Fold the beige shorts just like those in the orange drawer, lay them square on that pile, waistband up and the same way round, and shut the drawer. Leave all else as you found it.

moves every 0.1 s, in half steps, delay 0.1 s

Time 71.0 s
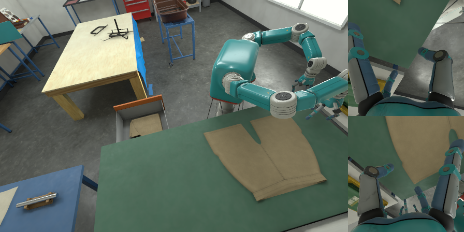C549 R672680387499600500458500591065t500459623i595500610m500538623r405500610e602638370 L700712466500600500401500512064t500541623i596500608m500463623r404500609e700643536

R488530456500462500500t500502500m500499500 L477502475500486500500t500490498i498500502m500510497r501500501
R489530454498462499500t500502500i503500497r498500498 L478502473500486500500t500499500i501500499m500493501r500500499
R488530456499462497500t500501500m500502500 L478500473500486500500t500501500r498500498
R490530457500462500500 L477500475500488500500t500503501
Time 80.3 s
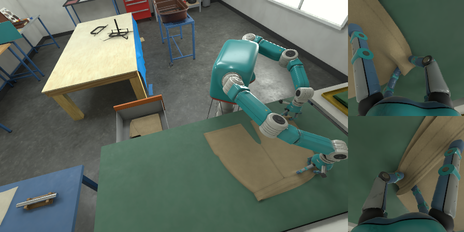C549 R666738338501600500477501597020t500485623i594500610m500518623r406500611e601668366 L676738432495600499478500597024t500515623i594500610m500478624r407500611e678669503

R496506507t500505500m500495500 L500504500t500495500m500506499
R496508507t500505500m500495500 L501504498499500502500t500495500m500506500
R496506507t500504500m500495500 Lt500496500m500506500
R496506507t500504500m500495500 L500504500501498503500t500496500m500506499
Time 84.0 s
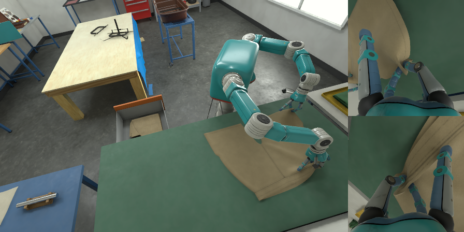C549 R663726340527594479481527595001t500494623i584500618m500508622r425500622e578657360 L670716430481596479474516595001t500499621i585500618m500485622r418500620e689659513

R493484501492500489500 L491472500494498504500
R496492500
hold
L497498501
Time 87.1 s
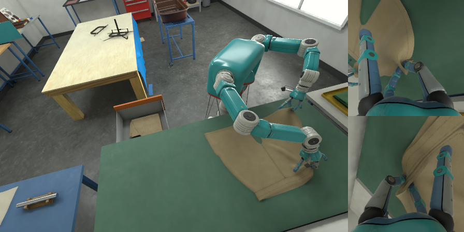C549 R656723338533590472487534593001t500494623i584500618m500508622r425500622e568662369 L666710427478594474476521595001t500499621i585500618m500485622r417500619e705655508

R553496522500490500500 L523496525500490500500 B499485477
R553496523500490500500 L522498525500492500500 B499484474
R548496517500492498500 L518496522500492500500 B499483476
R552498518500492498500 L521496522500490500500 B499482478
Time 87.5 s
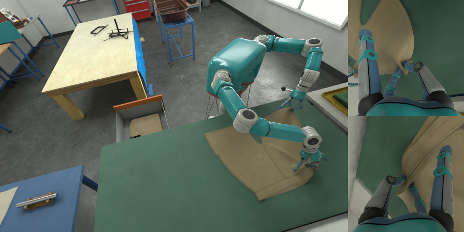C549 R656723338533590473487533594001t500494623i584500618m500508622r425500622e569663373 L666711427478594474476520595001t500499621i585500618m500485622r417500619e710655505

R551496521498490500500 L523496525500490500500 B499481478
R550496520498490500500 L521498525500490500500e517488526 B499480480
R548496519498490500500 L520498522500492500500e516490524 B499479480
R545496518500492500500 L518496522500492500500 B499478481
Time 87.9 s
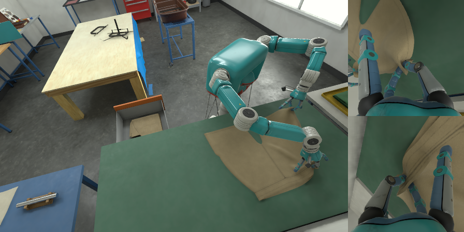C549 R657723338534590472487533593001t500494623i584500618m500508622r425500622e571665377 L667711427478594474475521595001t500499621i585500618m500485622r417500619e715653503

R543498517500492500500 L518496521500492500500 B498477483
R543496517500492500500 L519496521500492500500 B498476485
R537496518500492500500 L515496519500492500500 B498476483
R528496511 L511496514500494500500 B498475485
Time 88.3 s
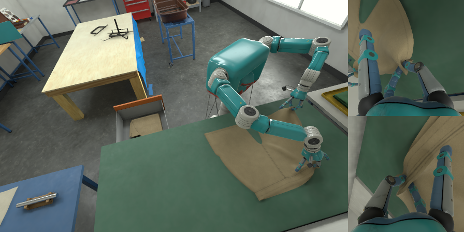C549 R658723338534590473486533593001t500494623i584500618m500508622r425500622e574666381 L667710428478594474475521594001t500499621i585500618m500485622r417500619e719652501

R530496513498494500500 L512498514500494500500 B498474487
R530494512498494500500 L510498516 B498473489
R528498512500494498500 L510498514500496500500 B498473492
R524498512500496500500 L510496512500494500500 B497472493
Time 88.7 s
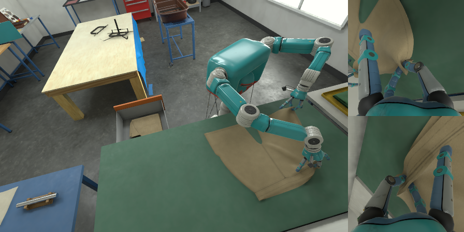C549 R660723338534590473485533593001t500494623i584500618m500508622r425500622e576667384 L668711428479594474474521594001t500499621i585500618m500485622r417500619e721652500

R518496508500496500500 L508496510 B497472495
R514496508 L504496508500498500500 B497472495
R508498502 L502498506500498500500
R508496506 L502496506
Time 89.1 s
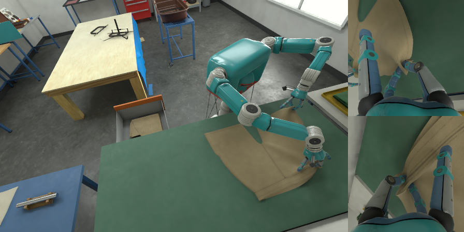C549 R661723339535590474484533593001t500494623i584500618m500508622r425500622e578668386 L668711429479594473473520594001t500499621i585500618m500485622r417500619e722652500

R506494504498498500500
L502496504
R502498502 L500498502500498500500
hold
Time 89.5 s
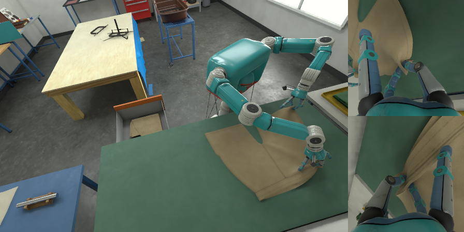C549 R662723339535590474483534593001t500494623i584500618m500508622r425500622e580668387 L669710429479594473472521594001t500499621i585500618m500485622r417500619e723651501

hold
L500496502
hold
hold
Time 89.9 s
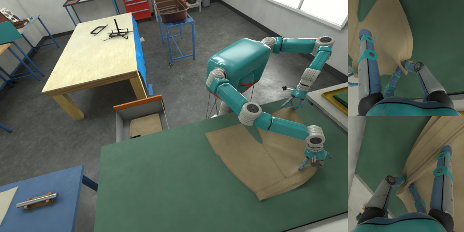C549 R663723339535590474483534593001t500494623i584500618m500508622r425500622e580668387 L669711429479594473472521594001t500499621i585500618m500485622r417500619e723651501

B500500500
hold
hold
R494494504 L496496502
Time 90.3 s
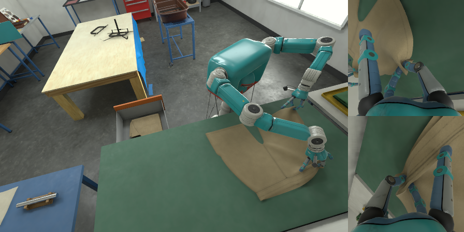C549 R663723338534590474483534593001t500494623i584500618m500508622r425500622e580668386 L670711428479594473472520594001t500499621i585500618m500485622r417500619e723651500

R496494504
R502498500 L500498502
hold
hold
